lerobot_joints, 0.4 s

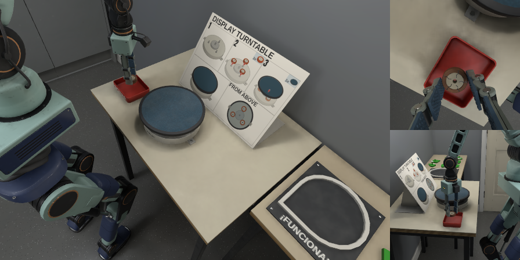R joints -11 32 -14 129 21 21 43, 399 -9 73, 1 0 -100, -89 -45 -1, 43. Torso joints 368. Base. Camera -123 -563 696, 55 27 -79, 52 -85 8
{"j1.pos": -10.7, "j2.pos": 32.4, "j3.pos": -13.6, "j4.pos": 128.8, "j5.pos": 21.2, "j6.pos": 20.6, "j7.pos": 42.6, "grip.pos": 31, "t1.pos": 367.8, "forward.pos": 0.0, "left.pos": 0.0, "turn_left.pos": 0.0}

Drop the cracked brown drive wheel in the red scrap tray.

{"j1.pos": -8.2, "j2.pos": 38.0, "j3.pos": -10.3, "j4.pos": 127.1, "j5.pos": 23.3, "j6.pos": 16.2, "j7.pos": 41.1, "grip.pos": 24, "t1.pos": 367.8, "forward.pos": -0.1, "left.pos": 0.0, "turn_left.pos": 0.0}
